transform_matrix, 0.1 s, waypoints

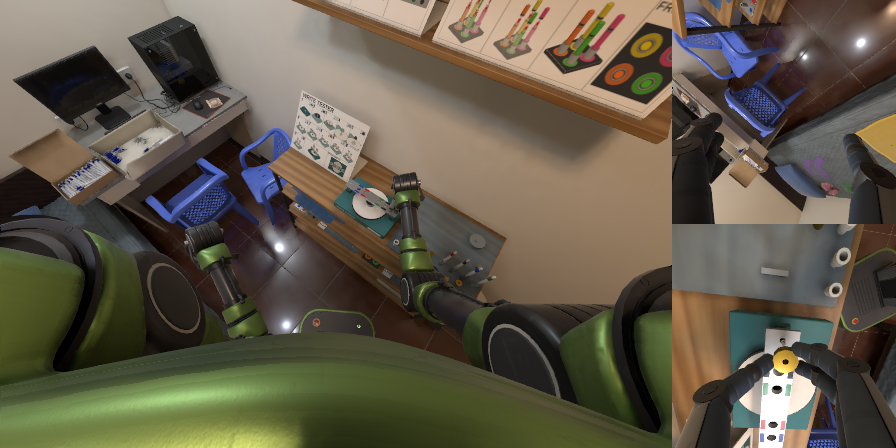R 611 -210 148, -4 1 -100, -92 38 4, 18, tips 0 -18 144, 12 16 146, -12 18 146. L 327 462 215, 42 39 -82, -90 5 -44, 126, tips 0 75 145, 12 -74 147, -12 -74 147. Base. Camera 95 6 981, 44 4 -90, 8 -100 0
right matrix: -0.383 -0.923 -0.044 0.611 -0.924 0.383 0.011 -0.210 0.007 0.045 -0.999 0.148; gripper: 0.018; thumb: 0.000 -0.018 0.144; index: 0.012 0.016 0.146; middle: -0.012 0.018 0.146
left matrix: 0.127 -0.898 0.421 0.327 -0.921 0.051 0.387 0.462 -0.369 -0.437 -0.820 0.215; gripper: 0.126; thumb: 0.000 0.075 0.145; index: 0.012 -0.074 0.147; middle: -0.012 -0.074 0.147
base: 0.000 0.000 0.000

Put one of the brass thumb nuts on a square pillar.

right matrix: -0.347 -0.937 -0.040 0.614 -0.938 0.346 0.016 -0.197 -0.001 0.043 -0.999 0.144; gripper: 0.004; thumb: 0.000 -0.007 0.140; index: 0.012 0.008 0.143; middle: -0.012 0.007 0.142
left matrix: 0.120 -0.896 0.427 0.327 -0.922 0.059 0.382 0.462 -0.367 -0.440 -0.820 0.215
